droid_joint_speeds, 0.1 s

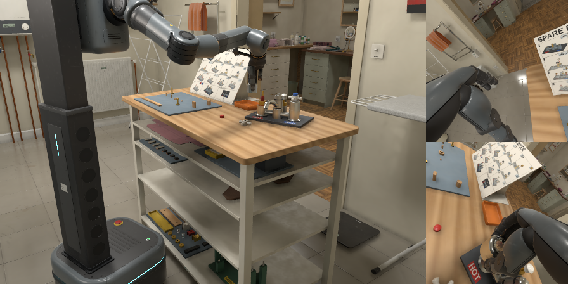R joints -9 62 12 101 83 -66 -35, 482 -484 997, -2 -1 -100, 83 56 -2, 37, tips 17 16 123, 26 70 125, 6 69 125, -13 40 59. L joints 44 48 -19 105 39 -98 45, 644 268 1216, 0 0 -100, -98 -19 0, 96, tips 17 13 122, 29 -106 123, 6 -107 125, -18 -107 121. Torso joints 779. Base. Camera -808 -1313 1288, 73 60 -34, 63 -78 -1

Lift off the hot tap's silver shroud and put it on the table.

[-0.66, -0.27, 0.06, 0.52, -0.28, 0.32, 0.04, 0.77, -0.001, 0.020, 0.000, 0.000, 0.000, 0.000, 0.000, -0.017, -0.007, 0.000, 0.000, 0.000, 0.00, 0.00, 0.00, 0.00, 0.00, 0.00, 0.00, 0.00, 0.000, 0.000, 0.000, 0.000, 0.000, 0.000, 0.000, 0.000, 0.000, 0.000, 0.000, 0.000, 0.001, 0.000, 0.000, 0.00]
